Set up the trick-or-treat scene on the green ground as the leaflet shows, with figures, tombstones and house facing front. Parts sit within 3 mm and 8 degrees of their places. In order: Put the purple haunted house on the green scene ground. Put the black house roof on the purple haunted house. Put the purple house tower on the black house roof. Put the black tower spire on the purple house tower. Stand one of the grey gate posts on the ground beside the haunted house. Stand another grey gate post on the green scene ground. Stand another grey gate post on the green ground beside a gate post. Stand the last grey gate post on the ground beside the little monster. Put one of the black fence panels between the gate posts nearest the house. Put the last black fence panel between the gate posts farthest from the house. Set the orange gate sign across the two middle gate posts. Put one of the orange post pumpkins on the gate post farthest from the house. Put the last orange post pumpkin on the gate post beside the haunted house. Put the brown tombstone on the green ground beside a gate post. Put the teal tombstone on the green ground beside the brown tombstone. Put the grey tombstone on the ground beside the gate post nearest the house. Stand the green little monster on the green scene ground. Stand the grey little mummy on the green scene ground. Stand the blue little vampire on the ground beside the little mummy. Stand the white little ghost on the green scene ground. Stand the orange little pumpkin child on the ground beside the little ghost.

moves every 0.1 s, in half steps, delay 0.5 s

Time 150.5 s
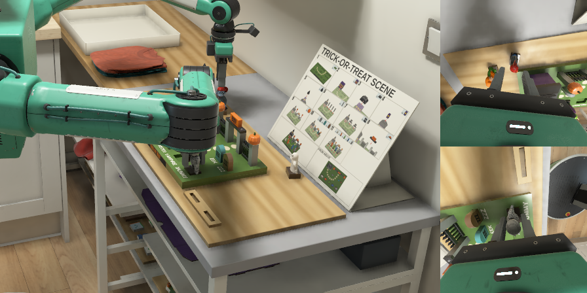C527 R497715645501600500408500460033e493643554 L513700747501600500509499400040e425629777

R499416445 L498544499
R499432420e478462427 L499528496
R499458397 L499512496
R499480387 L498502499501500498460
R499494393
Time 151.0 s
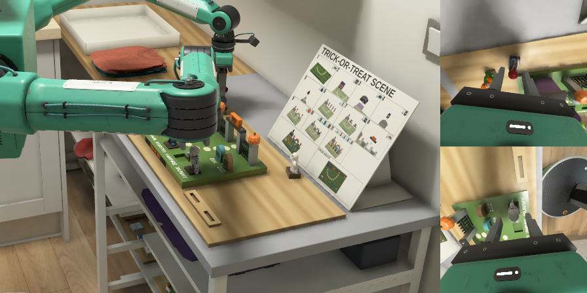C527 R497700644501600500408501460060e492635552 L513709746501600500508500400040e427632776

R498498410 L498498499500500500500
R499498438
R499498461
R500498482
R499500494
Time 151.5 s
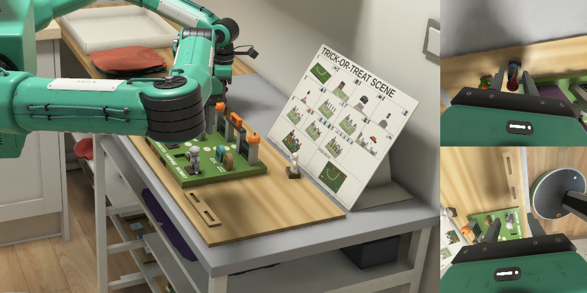C527 R497685622501600501408501460060e485628530 L513717746501600501508500400032e428636776

hold
hold
L500486500
L500470500e500484498
L498444499e498474499
